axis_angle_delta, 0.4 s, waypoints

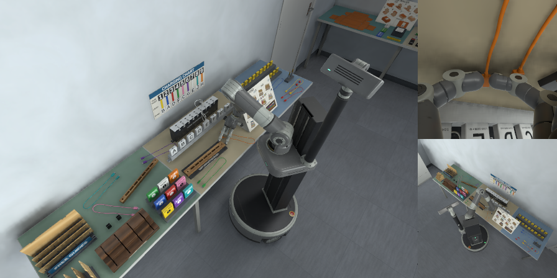R 277 -411 8, 44 -2 -90, 34 93 15, 6, tips 0 -17 158, 30 109 170, 0 12 160, -30 112 168. Base. Camera 705 797 1442, -16 -63 -76, -97 25 0

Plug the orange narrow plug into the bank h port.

position: 0.2 0.1 7.3; rotation: -0.07 0.01 1.00 5.3; gripper: 0.0; thumb: 0.0 0.7 -0.4; index: 0.0 -0.7 0.4; middle: 0.0 -1.1 -0.6; ring: 0.0 -1.2 0.7
base: 0.0 0.0 0.0
